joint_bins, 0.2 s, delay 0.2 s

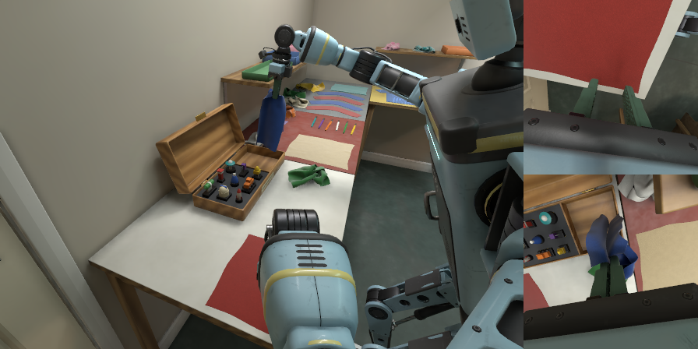R joints 124 41 -82 58 88 -101 18, 634 -386 1086, 9 1 -100, -1 -100 -1, 2. L joints 102 65 -93 132 75 -82 -22, 364 272 862, 0 0 -100, -100 0 0, 38. Torso joints 425. Base. Camera 306 574 1374, 31 -78 -55, -92 -38 3

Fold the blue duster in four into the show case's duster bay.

125 126 128 119 126 132 121 0 128 128 128 128 128 128 128 87 128 128 128 128
